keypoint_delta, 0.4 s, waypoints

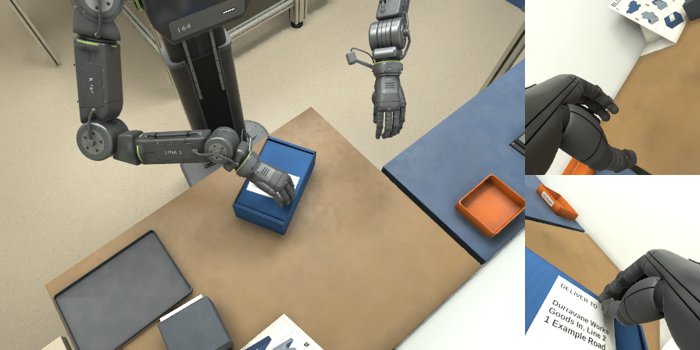R 9 851 404, 36 91 -20, 79 -41 -46, 0, tips 12 40 102, 19 46 106, 3 42 105, -10 43 103, -23 44 92. L 224 762 531, 0 95 -31, 1 31 95, 45, tips 12 -10 105, 18 -68 106, 3 -68 106, -11 -69 102, -23 -70 92. Base. Camera 938, -5 88 47, 100 6 0

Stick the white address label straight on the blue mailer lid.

R480492508498501499498501499t501510496i498492496m500496499r500500500l500500500 L501501499499501504499498496t500500500i501500500m500501500r500500500l500500500 B500500500
